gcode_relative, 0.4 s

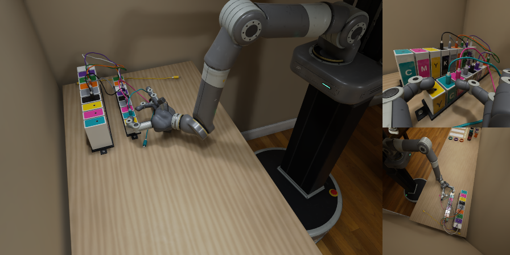R 712 -303 76, 64 -77 -8, -77 -64 -1, 42, tips 0 -36 158, 30 123 158, 0 29 160, -30 125 157. Base. Camera 929 532 813, -35 -62 -70, -87 50 0

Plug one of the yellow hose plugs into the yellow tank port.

G91 G1 X-2.8 Y49.1 Z20.7 A14.6 B2.3 C-0.5 S36.0
M100 (thumb) 0.0 3.0 0.5
